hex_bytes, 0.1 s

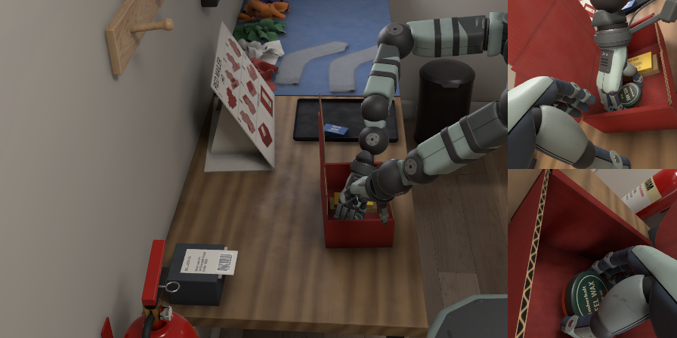R 188 1081 1332, 0 100 1, -60 1 -80, 53, tips 12 7 104, 18 71 106, 4 74 105, -10 71 103. L 205 955 1218, 11 98 16, 55 7 -83, 69, tips 12 2 105, 17 -80 106, 3 -80 105, -10 -81 102. Base. Camera 1105, -3 57 82, 100 5 0

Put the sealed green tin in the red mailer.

7FC7F980A80080080087A8007A680080D8268007F3826800800800800800800800800800800234800800800800800800800800800800800800800800800
